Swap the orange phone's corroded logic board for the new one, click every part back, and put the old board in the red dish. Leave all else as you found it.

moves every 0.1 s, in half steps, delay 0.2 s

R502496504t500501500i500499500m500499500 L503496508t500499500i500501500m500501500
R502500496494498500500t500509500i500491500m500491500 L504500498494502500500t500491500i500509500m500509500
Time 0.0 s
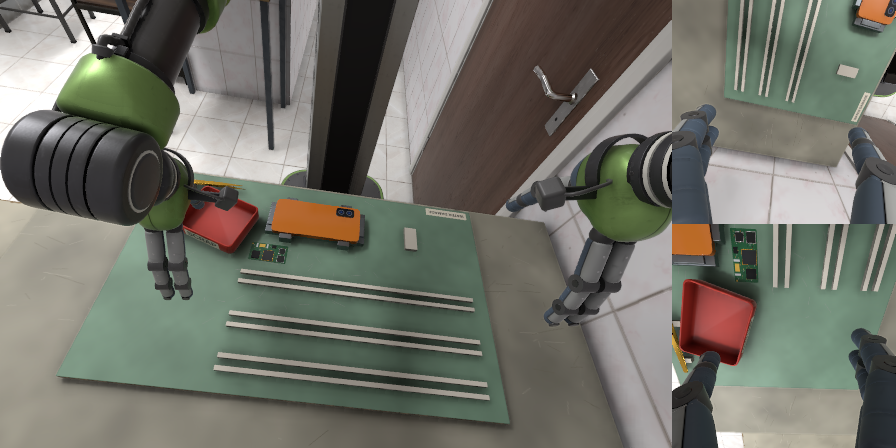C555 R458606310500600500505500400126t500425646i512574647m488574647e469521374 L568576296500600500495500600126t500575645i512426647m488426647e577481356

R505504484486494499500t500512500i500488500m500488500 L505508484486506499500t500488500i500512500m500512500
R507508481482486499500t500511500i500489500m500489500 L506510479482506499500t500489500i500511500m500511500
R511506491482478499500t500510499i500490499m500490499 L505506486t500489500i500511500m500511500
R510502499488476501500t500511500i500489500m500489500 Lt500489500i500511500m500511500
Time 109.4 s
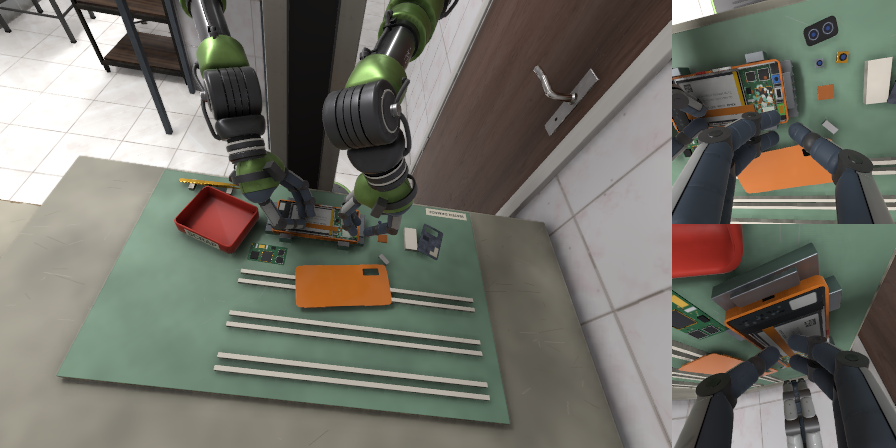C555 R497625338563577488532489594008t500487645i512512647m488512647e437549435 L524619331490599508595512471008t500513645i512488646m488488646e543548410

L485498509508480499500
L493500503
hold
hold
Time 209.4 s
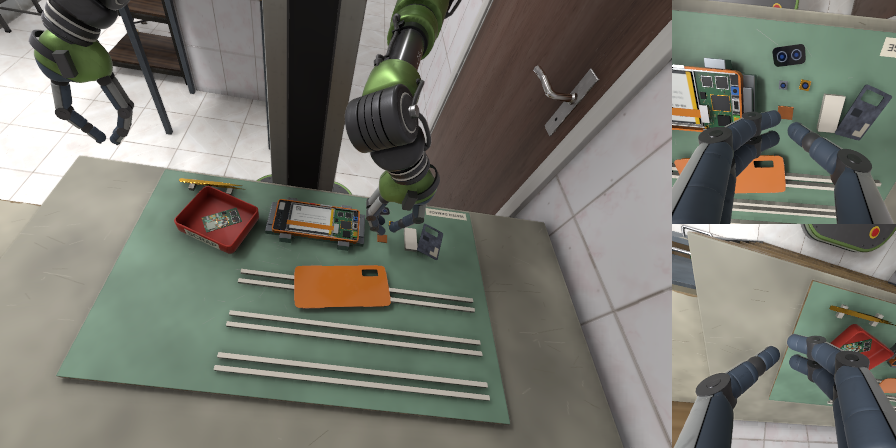C555 R414603358507597475597500526008t500487645i512512647m488512647e444545461 L538622335498600500600502492007t500512645i512488646m488489646e546549417

L500506502
L500514502
L502528502500498500500
L502536502
L503534504
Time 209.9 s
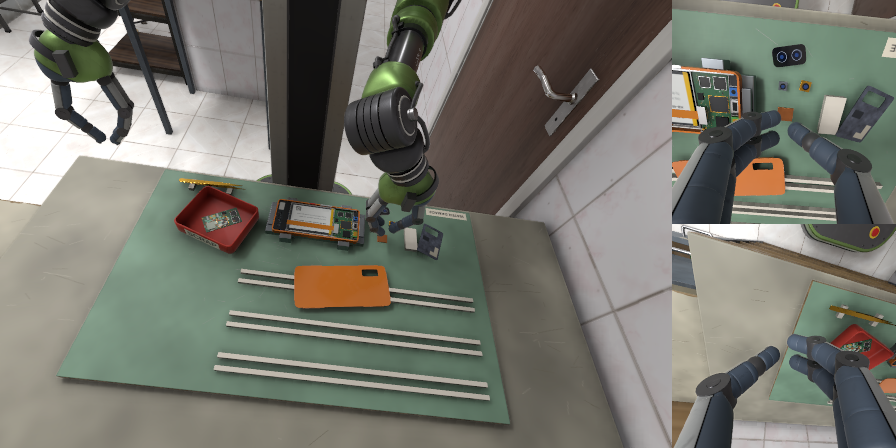C555 R414603358507597475597500526008t500487645i512512647m488512647e444545461 L538623335499600500600501492007t500512645i512488646m488489646e546549417

L500526502
L500518502
L500512502
L500508502
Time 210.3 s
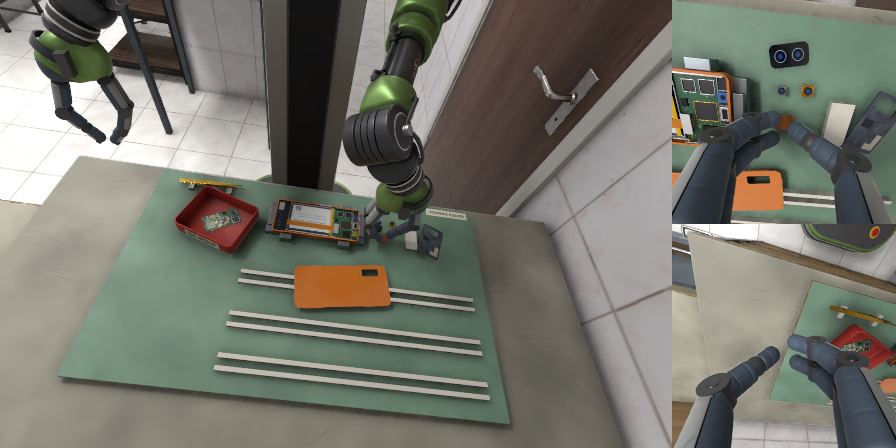C555 R414603358507597475597500526008t500487645i512512647m488512647e444545461 L538629335499600501600501493007t500512645i512488646m488489646e545549415

hold
hold
hold
Lt500495500i500504500m500504500
hold
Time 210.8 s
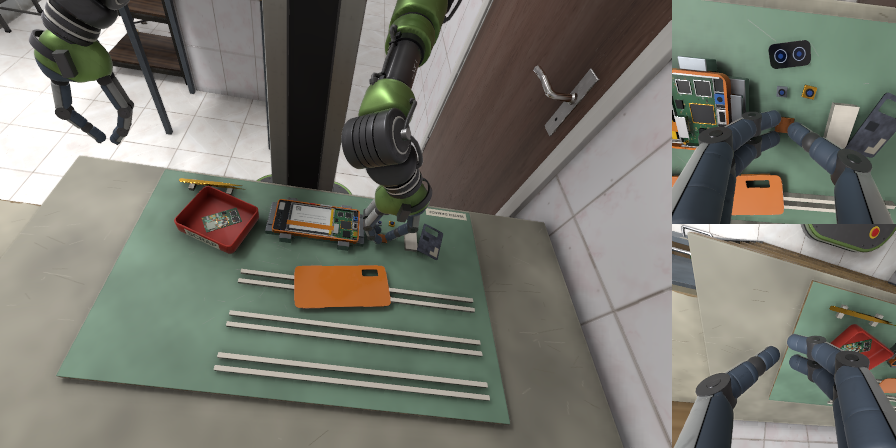C555 R414603358507597475597500526008t500487645i512512647m488512647e444545461 L538630335499600500600501493007t500512645i512488646m488489646e545549415

Li500504500
Lt500500499i500500499m500504501
Lt500498499i500502499m500499500
Lt500495498i500505498m500501499
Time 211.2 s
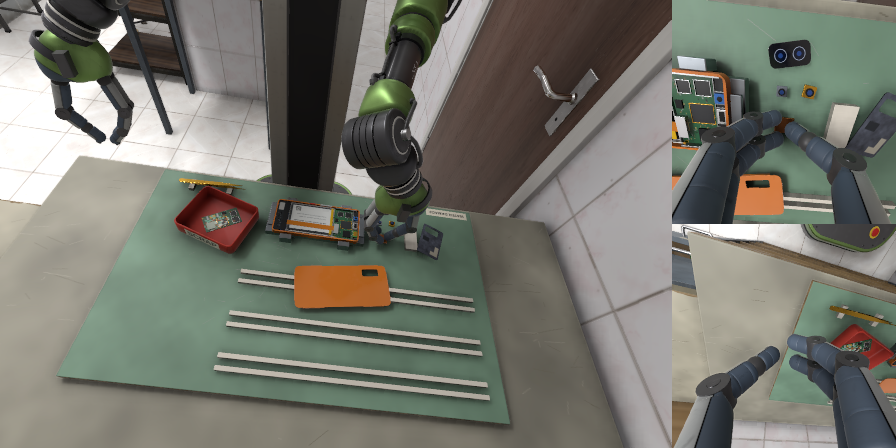C555 R414603358507597475597500526008t500487645i512512647m488512647e444545461 L538630335499600500600501493001t500510646i512489647m488493646e545549415

Lt500491497i500508498m500503498
Lt500489496i500509497m500505498
Li500510496
hold
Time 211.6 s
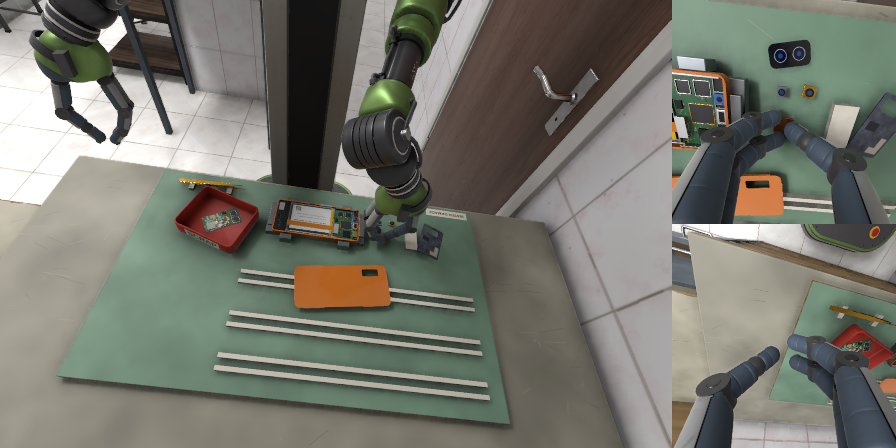C555 R414603358507597475597500526008t500487645i512512647m488512647e444545461 L538630335499600500600501493000t500509645i512488647m488495645e545549415

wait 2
Lt500492496i500510496m500500499
Lt500497498i500506497m500497501
Lt500502499i500502498m500493502
Lt500504500i500501499m500492503
Lt500504501
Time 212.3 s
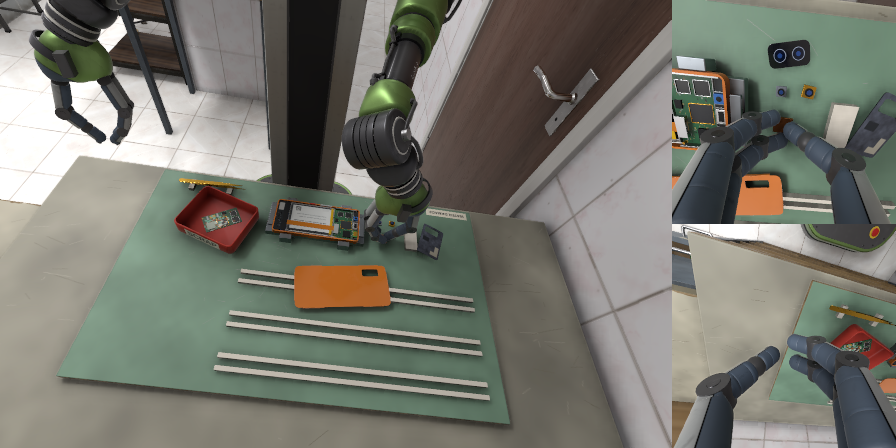C555 R414603358507597475597500526008t500487645i512512647m488512647e444545461 L538630335499600500600501493000t500508645i512488648m488497644e545549415

Lm500494502
hold
Lm500495502
L500498502m500495502
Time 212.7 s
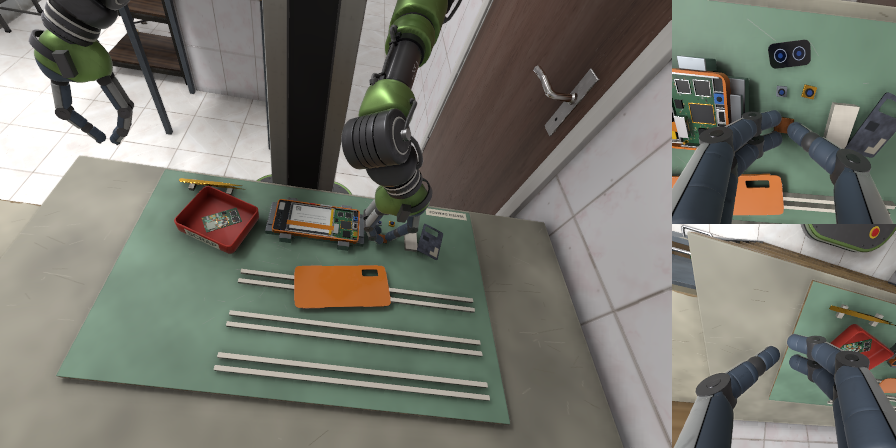C555 R414603358507597475597500526008t500487645i512512647m488512647e444545461 L538630335499600500600501493006t500513646i512489647m488491646e545549415

L500496502
L500492502m500495501
L500486502
L500476502m500499500
L500464502m500502500
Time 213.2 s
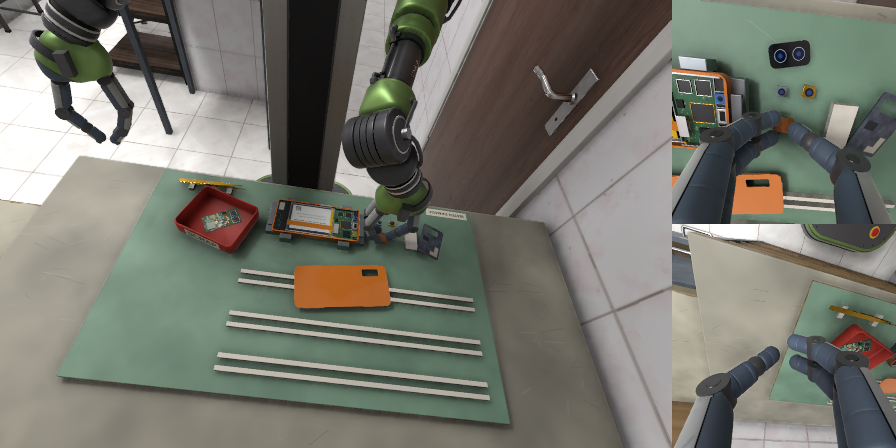C555 R414603358507597475597500526008t500487645i512512647m488512647e444545461 L538630335499600500600501493008t500513646i512489647m488487647e545549415

L500460502m500503499
L500466502
L501476504
Lm500501500
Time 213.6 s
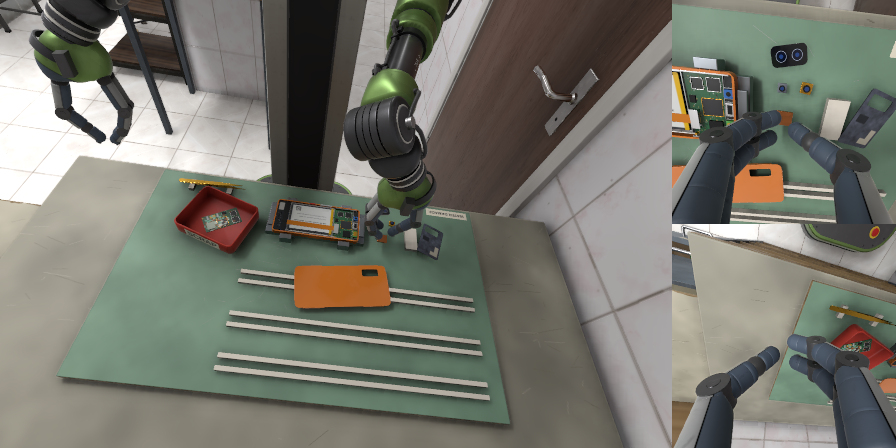C555 R414602358507597475597500526008t500487645i512512647m488512647e444545461 L538625335499600500600502493008t500513646i512489647m488487647e546549416

hold
hold
hold
L500506502
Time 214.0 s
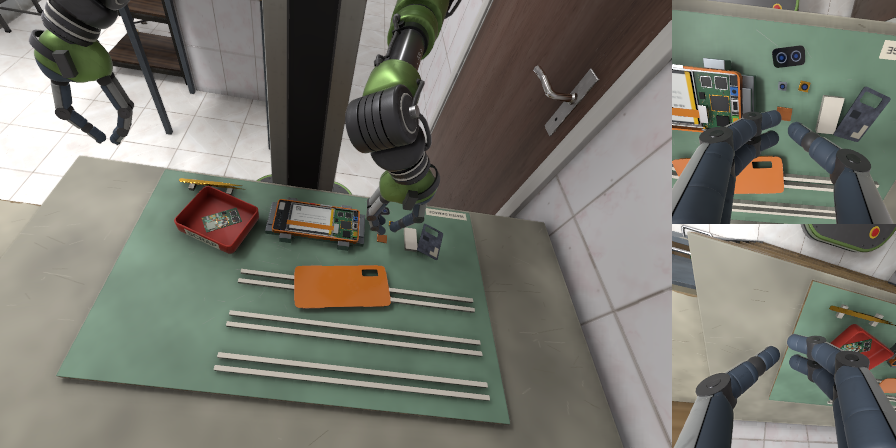C555 R414603358507597475597500526008t500487645i512512647m488512647e444545461 L538622335499600500600501493007t500513646i512489647m488488647e546549417

L500516500498504500500
L500528500498506500500
L500536500498510500500
L500532502500508500500
L500526502
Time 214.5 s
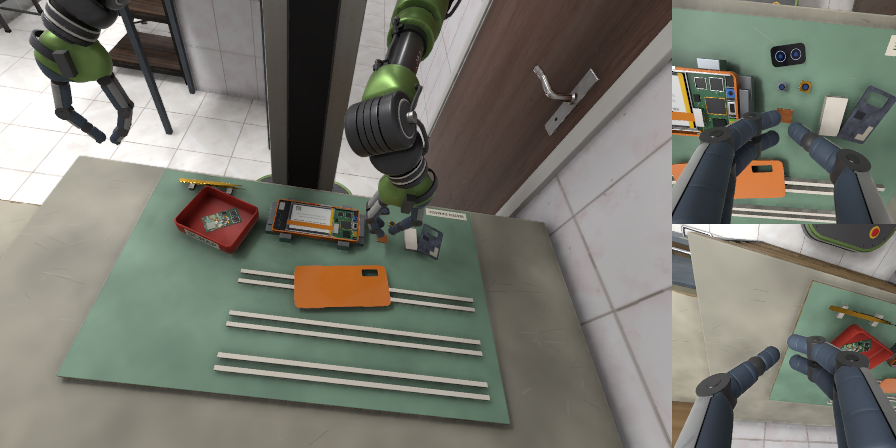C555 R414603358507597475597500526008t500487645i512512647m488512647e444545461 L538625335498600500600502491007t500513646i512489647m488489647e546549417

L500518502
L500514502
hold
hold
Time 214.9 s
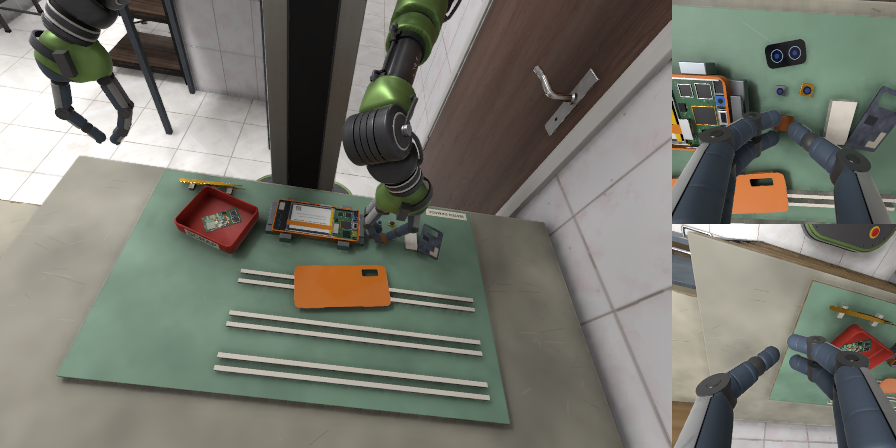C555 R414603358507597475597500526008t500487645i512512647m488512647e444545461 L538629335499600500599502488007t500513646i512489647m488489647e546549416

L500502502
hold
Li500499500
hold
Lt500494499i500504500m500504500
hold
Lm500504500
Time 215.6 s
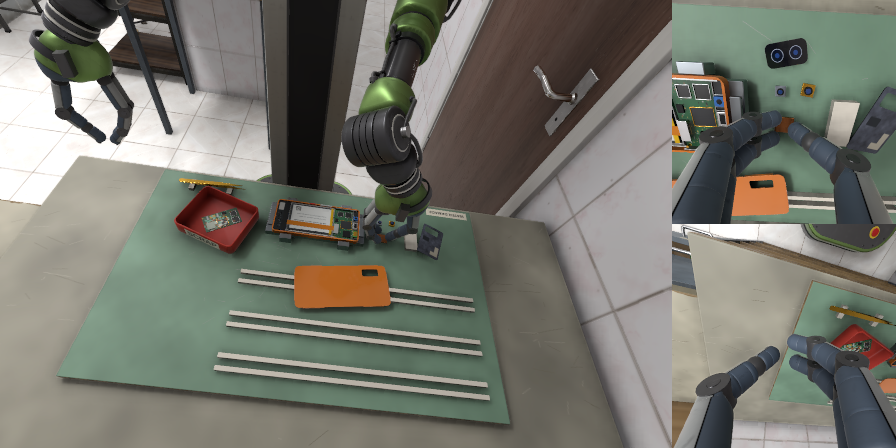C555 R414603358507597475597500526008t500487645i512512647m488512647e444545461 L538630335498600500599502488006t500513646i512489646m488489646e546549416

Lt500500499i500504500m500505500
Lt500498499i500501500m500501500
Lt500494498i500502499m500502499
Lt500491496i500504498m500503498
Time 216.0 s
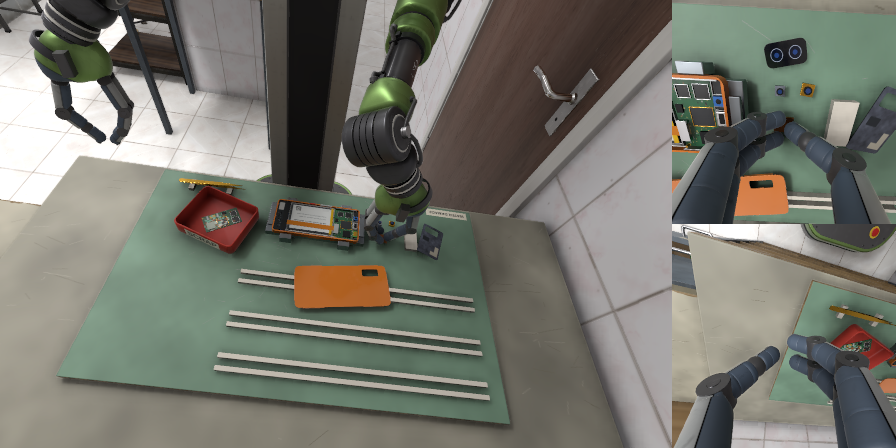C555 R414603358507597475597500526008t500487645i512512647m488512647e444545461 L538630334498600500599502488000t500509646i512493646m488494646e546549416

Lt500491496m500504498
hold
Lt500496498m500502499
Lt500496498m500503499
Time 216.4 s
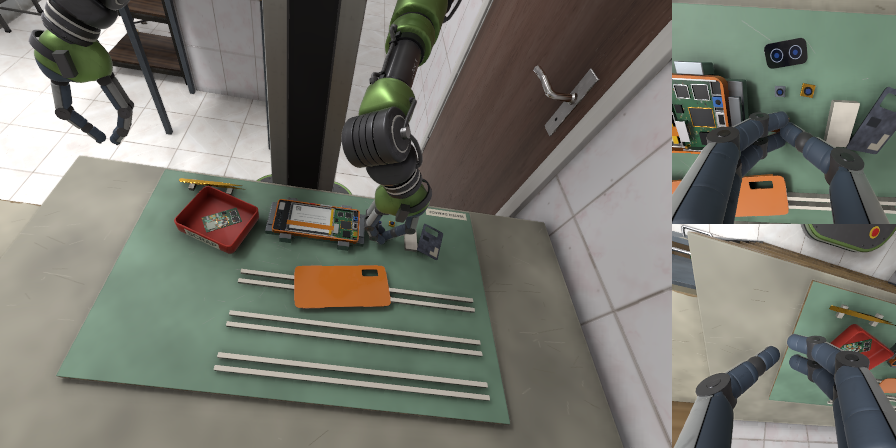C555 R414603358507597475597500526008t500487645i512512647m488512647e444545461 L538630335498600500599502488000t500505643i512496645m488496645e546549416

Lt500495498i500504499
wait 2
L500496502m500504499
L500492502i500504498m500504498
L500486502500502500500t500500501i500499500m500499500
L498478502
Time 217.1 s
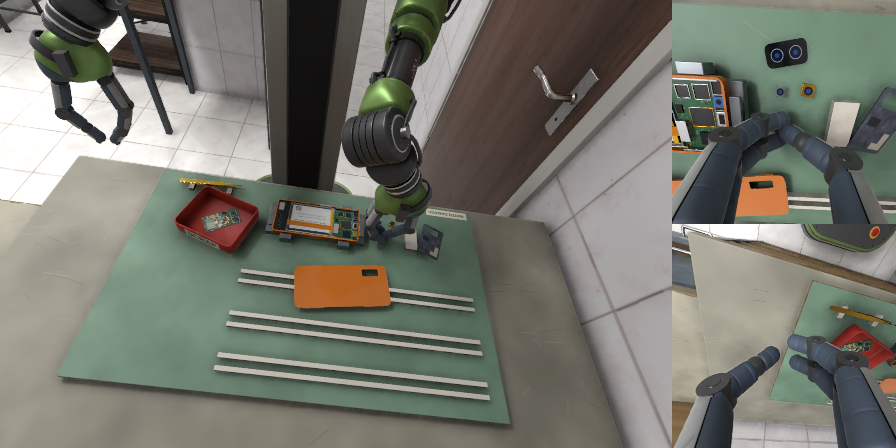C555 R414603358507597475597500526008t500487645i512512647m488512647e444545461 L538630335498600500599502488000t500504643i512496645m488496645e546549416

L494462503
L485450507
L456452513500498500500m500501500
L424466519500494500500i500501500
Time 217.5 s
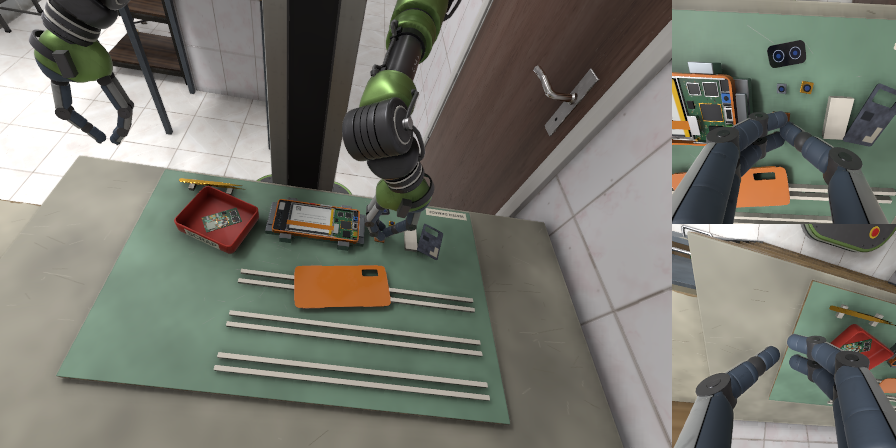C555 R414603358507597475597500526008t500487645i512512647m488512647e444545461 L537626335499600500599501487000t500505645i512494646m488494646e546549417

L406482522500492500500
L408494522
L434506517500496502500
L461514509
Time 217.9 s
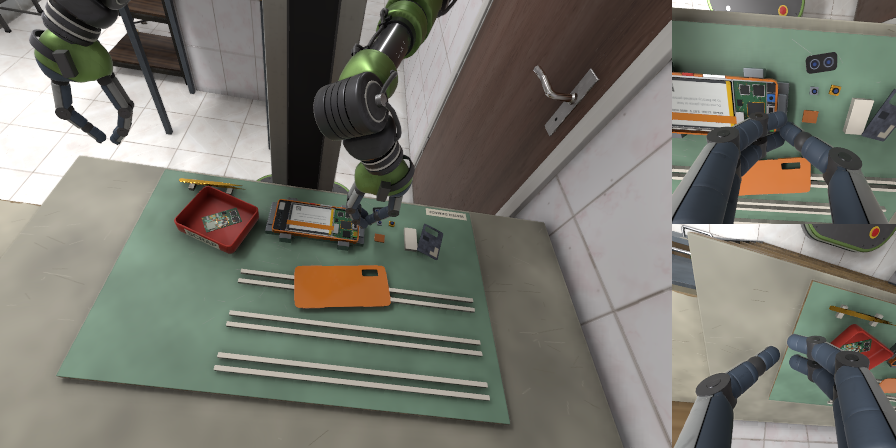C555 R414603358507597475597500526008t500487645i512512647m488512647e444545461 L526621337499600500599501490000t500505645i512494646m488494646e545549417

L485514505
hold
hold
hold
